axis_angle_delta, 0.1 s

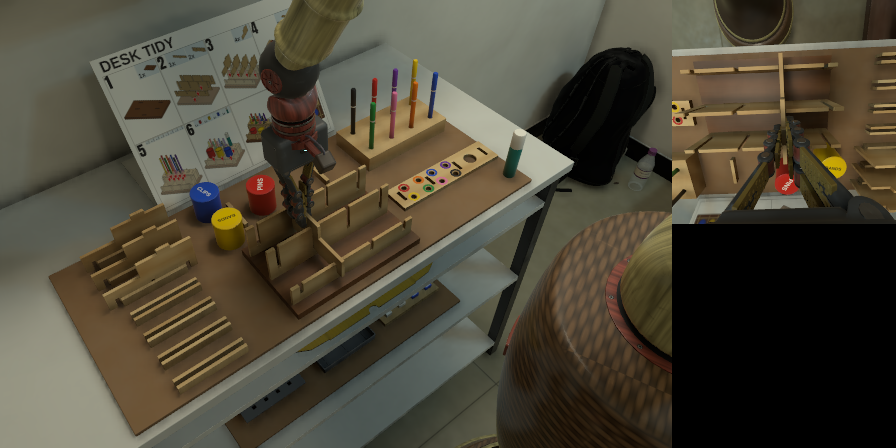R 592 -39 886, 0 0 -100, 37 93 0, 5. Base. Camera 182 521 1604, 35 -58 -74, -86 -51 -1

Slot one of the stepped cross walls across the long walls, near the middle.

position: 0.0 0.1 -0.7; rotation: 0.37 -0.93 0.00 0.3; gripper: 0.0
base: 0.0 0.0 0.0
